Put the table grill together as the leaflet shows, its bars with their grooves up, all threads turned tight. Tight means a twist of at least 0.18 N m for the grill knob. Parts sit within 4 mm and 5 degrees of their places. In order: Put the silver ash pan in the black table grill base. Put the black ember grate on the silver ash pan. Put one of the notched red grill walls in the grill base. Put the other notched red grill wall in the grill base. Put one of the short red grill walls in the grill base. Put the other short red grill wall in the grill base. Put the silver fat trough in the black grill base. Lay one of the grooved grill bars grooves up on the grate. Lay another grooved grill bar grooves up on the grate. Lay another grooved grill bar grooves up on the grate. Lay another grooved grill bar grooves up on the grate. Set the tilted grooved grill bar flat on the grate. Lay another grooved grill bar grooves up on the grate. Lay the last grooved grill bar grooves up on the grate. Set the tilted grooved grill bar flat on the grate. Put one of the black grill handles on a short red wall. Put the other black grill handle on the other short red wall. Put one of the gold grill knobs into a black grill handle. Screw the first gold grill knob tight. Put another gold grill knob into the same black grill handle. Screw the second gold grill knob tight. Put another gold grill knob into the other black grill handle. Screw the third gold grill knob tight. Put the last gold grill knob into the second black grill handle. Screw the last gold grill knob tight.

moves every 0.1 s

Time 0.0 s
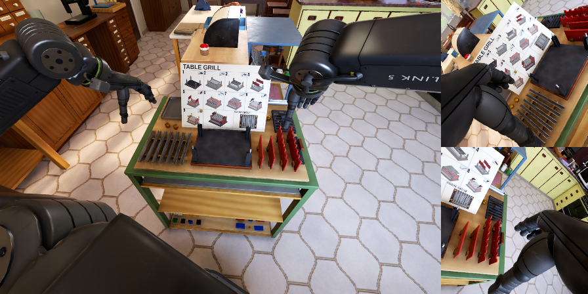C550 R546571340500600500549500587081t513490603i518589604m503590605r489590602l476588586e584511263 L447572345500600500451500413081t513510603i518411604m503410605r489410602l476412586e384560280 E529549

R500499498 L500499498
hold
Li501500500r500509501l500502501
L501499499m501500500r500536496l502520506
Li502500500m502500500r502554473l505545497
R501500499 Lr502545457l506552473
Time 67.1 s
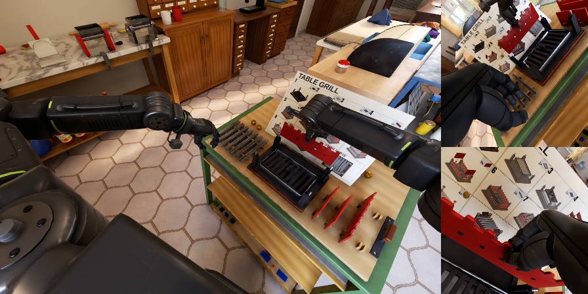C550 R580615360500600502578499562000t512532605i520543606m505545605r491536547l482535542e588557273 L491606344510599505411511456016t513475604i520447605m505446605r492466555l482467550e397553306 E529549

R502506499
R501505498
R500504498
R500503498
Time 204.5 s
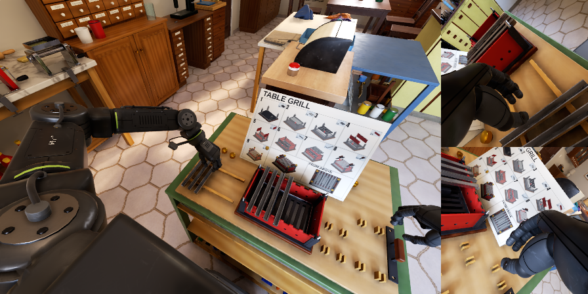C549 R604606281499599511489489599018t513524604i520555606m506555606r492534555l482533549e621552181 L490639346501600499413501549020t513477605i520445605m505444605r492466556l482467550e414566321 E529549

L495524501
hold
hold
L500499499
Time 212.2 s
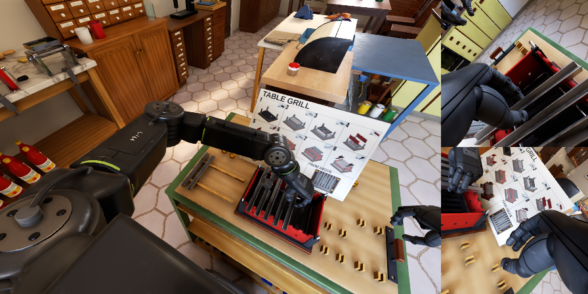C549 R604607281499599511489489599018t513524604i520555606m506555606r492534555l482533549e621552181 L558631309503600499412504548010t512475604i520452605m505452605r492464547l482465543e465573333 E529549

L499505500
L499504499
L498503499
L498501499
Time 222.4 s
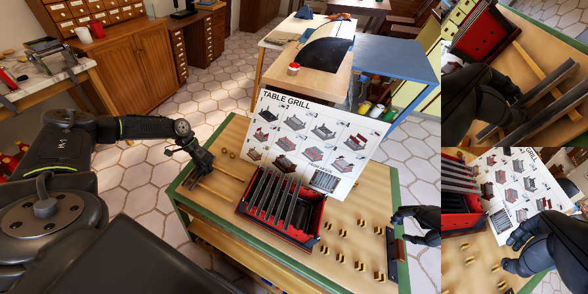C550 R604606281499599511489489599018t513524604i520555606m506555606r492534555l482533549e621552181 L483651350501600500413501549010t512472605i520450606m505450605r492466554l482467549e415571321 E529549

L500497499t501489497i499505498m500504498
L500495499r500500498l500500498
L500492499r500500498
L499484499r500500498l501500498
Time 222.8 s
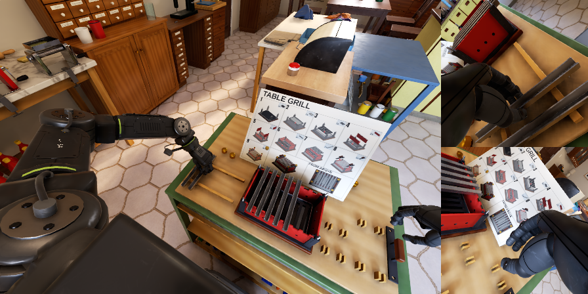C550 R604606281499599511489489599018t513524604i520555606m506555606r492534555l482533549e621552181 L483649350501600500413501549010t512472605i520449605m506449605r492466551l482467547e415570321 E529549

L499473499e493486499
L499463499r500500498l500499498
L500458499
L500456499
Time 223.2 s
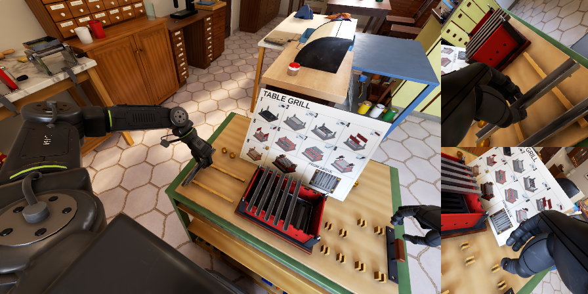C550 R604606281499599511489489599018t513524604i520555606m506555606r492534555l482533549e621552181 L483636349501600501413500549010t512472605i520449605m506449605r492466549l482466545e412565320 E529549

L500455499r499499498l500499498
L507457495
L518460489
L533469481
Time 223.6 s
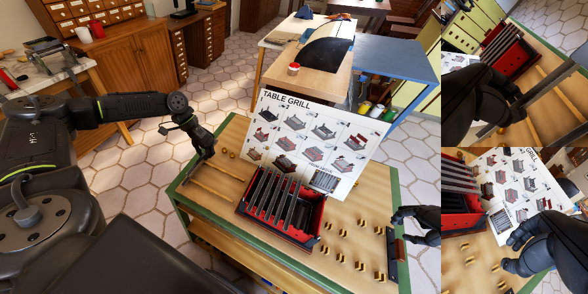C549 R604606281499599511489489599018t513524604i520555606m506555606r492534555l482533549e621552181 L487622347501600500413500548010t512472605i520449605m506449605r491465548l482465543e409560319 E529549

L546482474r500499499e519498514
L554492470e528501519
L558497468e533502521
L558499466
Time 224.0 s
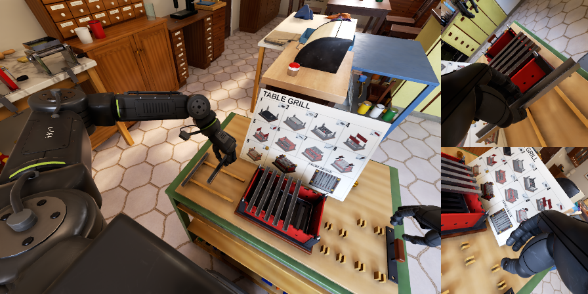C550 R604606281499599511489489599018t513524604i520555606m506555606r492534555l482533549e621551181 L505619338500600500413500549010t512472605i520449605m506449605r491465547l482465543e417560324 E529549

L558499466
L558499466
L558498466
L559498466e553501516
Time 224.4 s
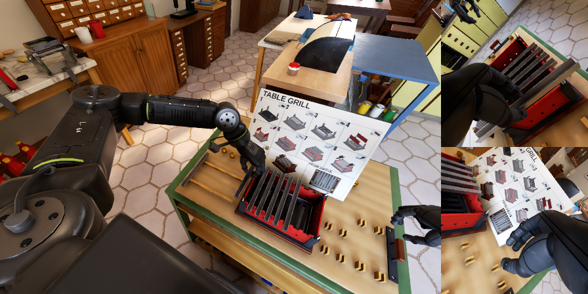C550 R604606281499599511489489599018t513524604i520555606m506555606r492534555l482533549e621552181 L526618326500600500413500549010t512472605i520449605m506449605r491465547l482465543e432562331 E529549

L559498467
L558499467
L558499467
L557501467
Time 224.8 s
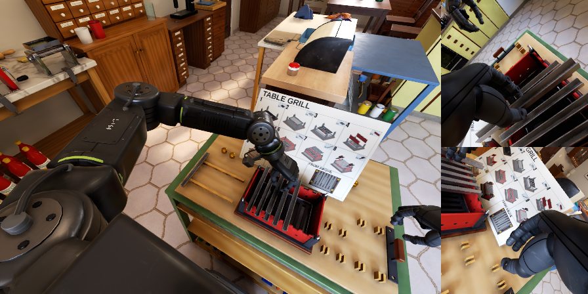C550 R604606281499599511489489599018t513524604i520555606m506555606r492534555l482533549e621552181 L547618315500600500413500549010t512472605i520449605m506449605r491465547l482465543e452563335 E529549

L556504468e561503497
L547513473
L532524481501500499500
L517527489
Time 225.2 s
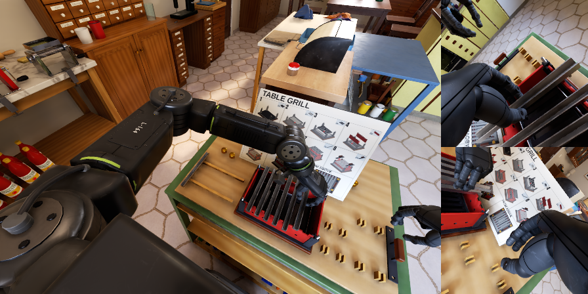C549 R604606281499599511489489599018t513524604i520555606m506555606r492534555l482533549e620552181 L562624306500600500413500549010t512472605i520449605m506449605r491465547l482465543e470565334 E529549

hold
L500508499
hold
Lt501491497m499506497r500499500
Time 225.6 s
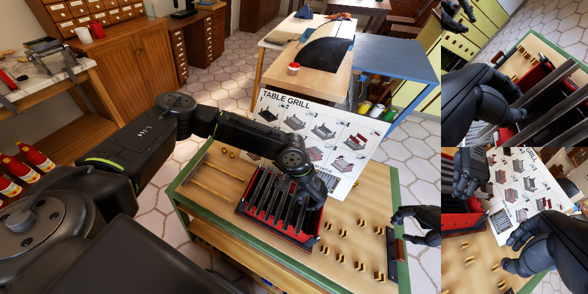C549 R604606281499599511489489599018t513524604i520555606m506555606r492534555l482533549e621552181 L563627306500600500413500549010t512472605i520449605m506449605r491464547l482465543e473568333 E529549

hold
hold
hold
L498499500
Li500505499m500504499
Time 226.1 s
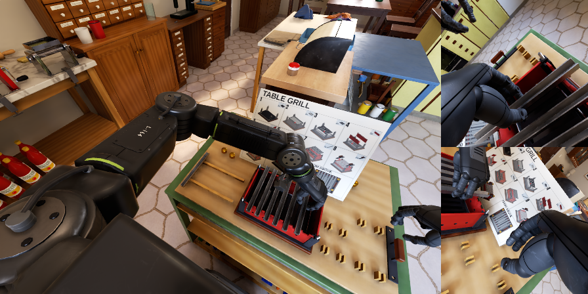C549 R604606281499599511489489599018t513524604i520555606m506555606r492534555l482533549e621552181 L563627306501600500413500549010t512472604i520450605m505450605r492464547l482465543e473568333 E529549

hold
hold
L499500501499500501500
L499501501498500501500
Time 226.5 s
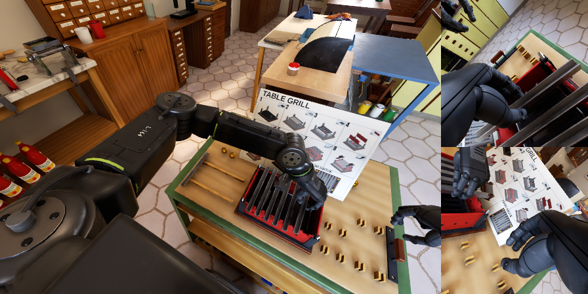C549 R604606281499599511489489599018t513524604i520555606m506555606r492534555l482533549e621552181 L563627306500600500413500549010t512472604i521450606m505449606r492464547l482465543e473568333 E529549

L499503501
L499505501
L498507500
L498507499
